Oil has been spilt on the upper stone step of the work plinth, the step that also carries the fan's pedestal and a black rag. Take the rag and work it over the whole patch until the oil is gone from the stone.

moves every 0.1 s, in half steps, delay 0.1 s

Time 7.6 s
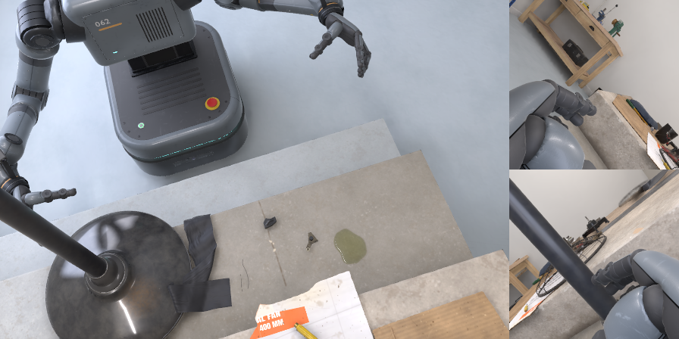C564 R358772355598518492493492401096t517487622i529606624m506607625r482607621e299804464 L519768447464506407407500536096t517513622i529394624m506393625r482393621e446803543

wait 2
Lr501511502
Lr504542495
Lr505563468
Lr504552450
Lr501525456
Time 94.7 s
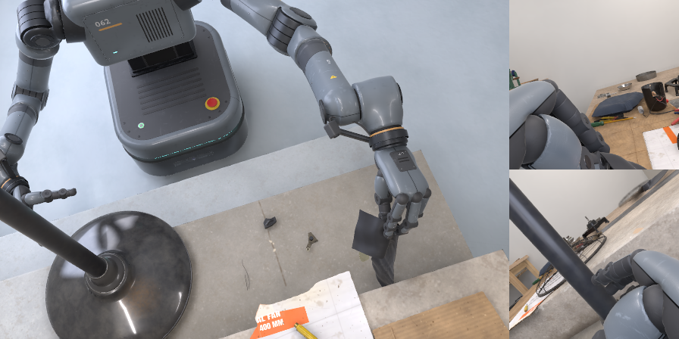C564 R358772355598518492493492401096t517487622i529606624m506607625r482607621e299804464 L531719321488577438455552573000t517462624i524450625m506453623r486457556e493734443

hold
hold
hold
hold
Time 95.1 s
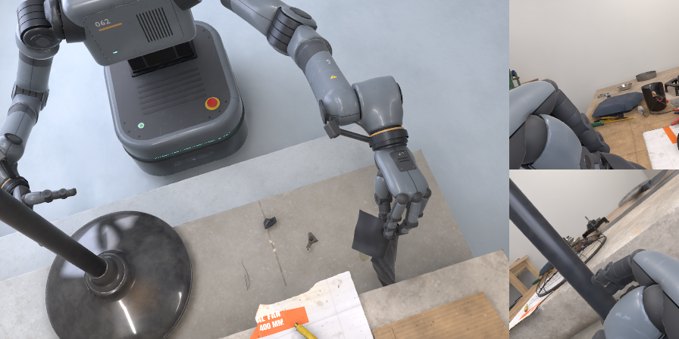C564 R358772355598518492493492401096t517487622i529606624m506607625r482607621e299804464 L531719321488577438455552573000t517462624i524450625m506453623r486457556e493734443

hold
hold
hold
hold
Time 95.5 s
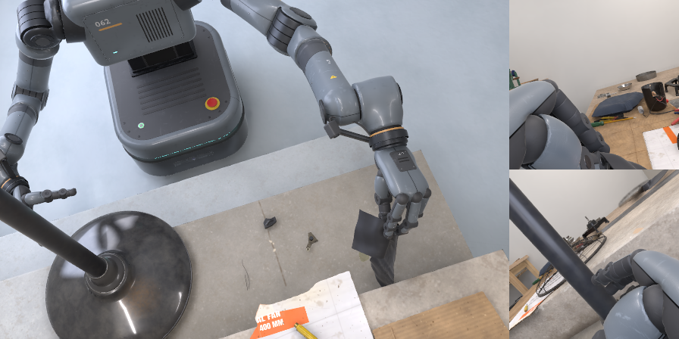C564 R358772355598518492493492401096t517487622i529606624m506607625r482607621e299804464 L531719321488577438455552573000t517462624i524450625m506453623r486457556e493734443

L480504503
L459510508
L442514512
L430516514t502480493i499511496m500506497
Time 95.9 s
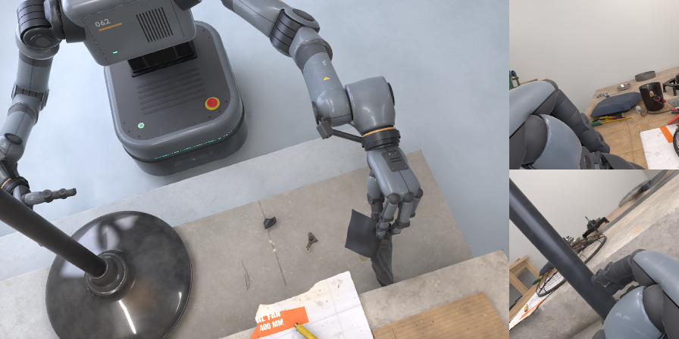C564 R358772355598518492493492401096t517487622i529606624m506607625r482607621e299804464 L527720322488577438454552572000t517462624i524450625m506453623r486457556e495738445

L428518515t502477491i499513495m500508496
L430522514t503474490i499514494m500509495
L437536512t503471488i499516493m500511494
L450554509t504468486i499518492m500512493
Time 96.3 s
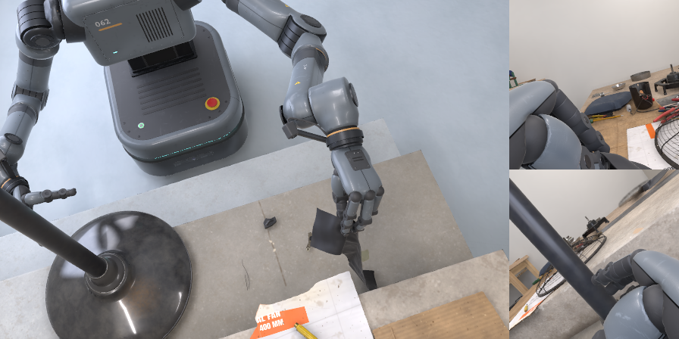C564 R358772355598518492493492401096t517487622i529606624m506607625r482607621e299804464 L514723325489577437454552572000t517462624i524450625m506453624r486457556e498749449

L471572504t504467484m500513492e507544522
L489584500t504470486i499518492m500511493
L498588499t502478491i499514494m500508495
L501588498t502484494i499510496m500505497
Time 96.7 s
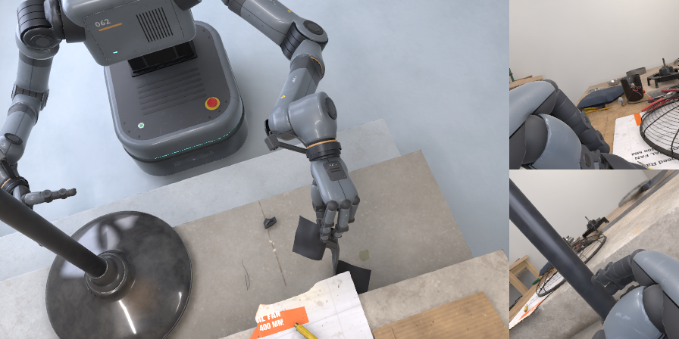C564 R357772355598518492493492401096t517487622i529606624m506607625r482607621e299804464 L505736326489577437454552572000t517461624i524449625m506453624r486457556e500759454

L501588498
L500588500i499511496
L504588501
L507588503
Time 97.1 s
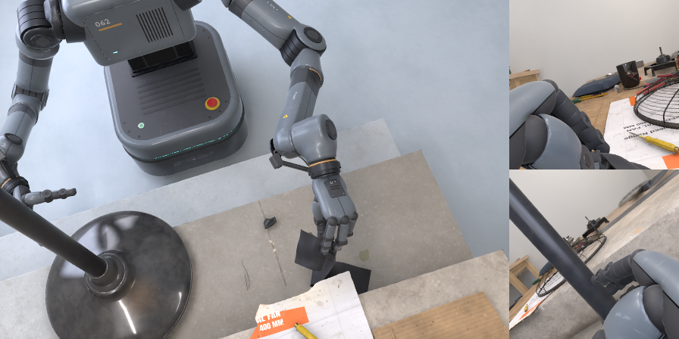C564 R358772355598518492493492401096t517487622i529606624m506607625r482607621e299804464 L505758326488577437454552572000t517461624i524449625m506453624r486457556e498769458

L516586508500496500500
L522584515503492499500e491536522
L529580520503490499500e493532525
L535576522501490498500e491534524
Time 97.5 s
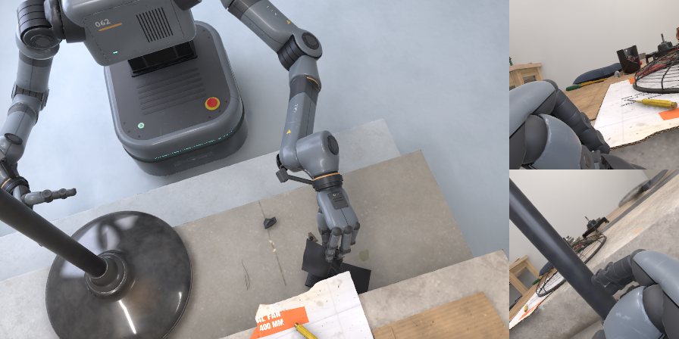C564 R358772355598518492493492401096t517487622i529606624m506607625r482607621e299804464 L508777328490578438452551571000t517461624i524449625m506453624r486457556e496778462

L538574523501488498500e487536523
L540574524501486498500
L540574524500488500500
L542574525502488501500
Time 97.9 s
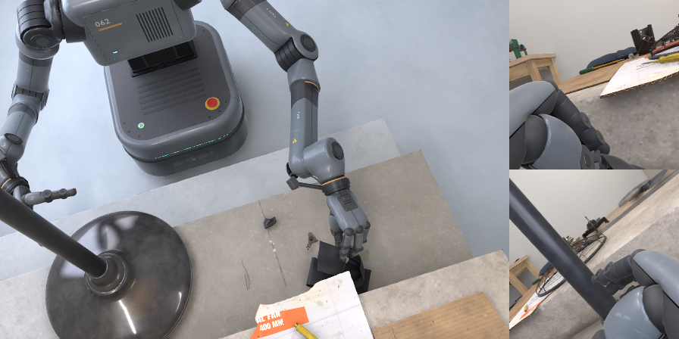C564 R358772355598518492493492401096t517487622i529606624m506607625r482607621e299804464 L517794333497578438447551567000t517461624i524449625m506453624r486457556e493785467

L541570526503486499500
L543566527501486498500
L546554530501492498500t501482494i499511496m500506497
L552540533t501484494m500505497
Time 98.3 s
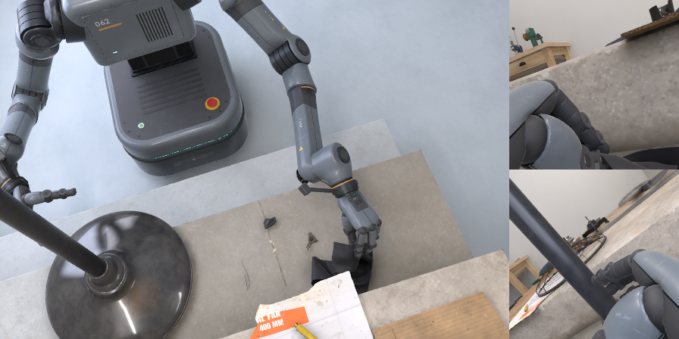C564 R358772355598518492493492401096t517487622i529606624m506607625r482607621e299804464 L526809339503579439441551562000t517461624i524449625m506453624r486457556e489792470

L553524535
L552520537
L552510537500496500500
L554506538500492500500
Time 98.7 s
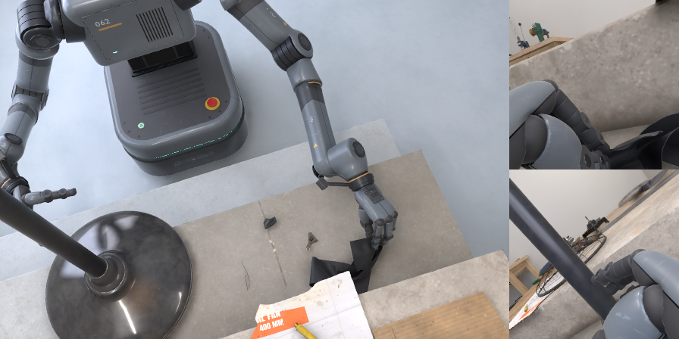C564 R358772355598518492493492401096t517487622i529606624m506607625r482607621e299804464 L537816346504579439441551562000t517462624i524449625m506453624r486457556e491792475

L554502538500490500500
L551500539500490500500e517494524
L551498539500490500500
L551498539500490500500
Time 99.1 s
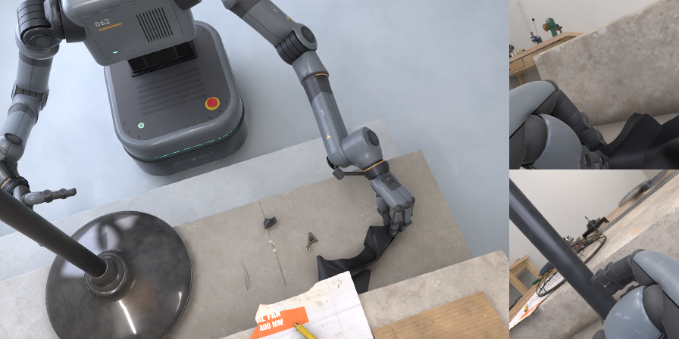C564 R358772355598518492493492401096t517487622i529606624m506607625r482607621e299804464 L549817355508579439436551558000t517462624i524449625m506453624r486457556e494791480

L553500540500490500500
L551500539500490500500
L551490539500488500500
L548480538500488500500
